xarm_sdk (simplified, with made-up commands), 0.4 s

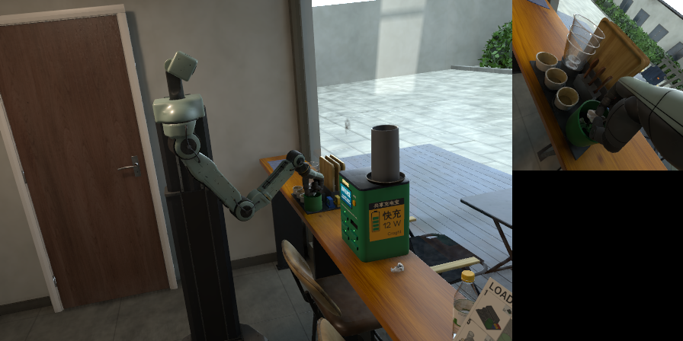R -129 589 80, 0 0 -100, -51 86 0, 0, tips 22 44 129, 25 62 130, 9 54 76, -13 52 68. Base. Camera 1791 33 881, -94 14 -31, 18 98 -11
arm.set_servo_cartesian([-129.1, 589.2, 80.2, -179.8, -0.2, -149.2])
arm.set_gripper_position(0)
arm.move_thumb(21.9, 44.1, 128.8)
arm.move_index(25.3, 61.8, 130.3)
arm.move_middle(8.6, 53.7, 75.9)
arm.move_ring(-13.3, 52.2, 67.7)
base.move(0.0, 0.0, 0.0)

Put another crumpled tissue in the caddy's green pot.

arm.set_servo_cartesian([-128.9, 589.2, 80.4, -179.8, -0.2, -149.3])
arm.set_gripper_position(49)
arm.move_thumb(21.9, 35.1, 128.8)
arm.move_index(23.3, 76.0, 130.3)
arm.move_middle(7.6, 50.6, 86.3)
arm.move_ring(-13.3, 49.2, 75.8)
base.move(-0.2, 0.0, 0.0)
